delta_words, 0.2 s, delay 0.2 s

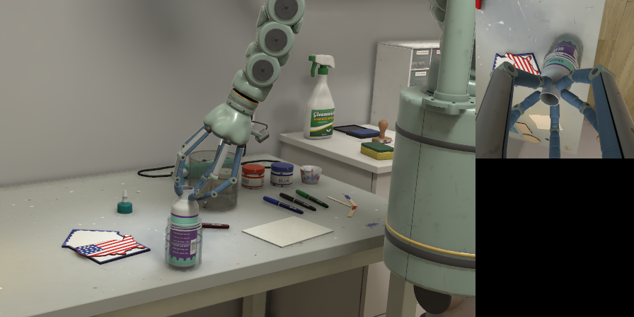R -71 450 1454, -44 90 1, -32 -14 -94, 25, tips 0 -17 189, 12 -4 186, 9 12 188, -15 20 190, -25 -8 191. Camera 602, 1 25 97, 100 -5 0

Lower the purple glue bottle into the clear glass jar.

R down 1 tipaway 0 open 6t500496500i503499500m502503500r498502500l497499500
